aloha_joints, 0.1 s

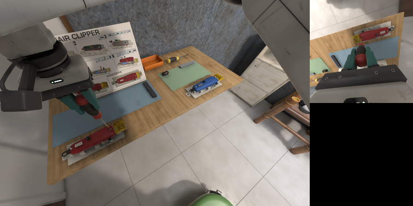R joints 21 108 -85 118 108 -86 100, 729 246 1071, -1 0 -100, 5 100 0, 29. Torso joints 392. Base. Head -28 54. Camera 506 161 1303, 51 -27 -81, -47 -88 0
[0.374, 1.879, -1.486, 2.066, 1.892, -1.493, 1.743, 0.31, 0.392, 0.000, 0.000, 0.000, -0.488, 0.950]

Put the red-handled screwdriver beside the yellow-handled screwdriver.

[0.375, 1.886, -1.475, 2.068, 1.903, -1.499, 1.747, 0.20, 0.392, 0.000, 0.000, 0.000, -0.488, 0.950]
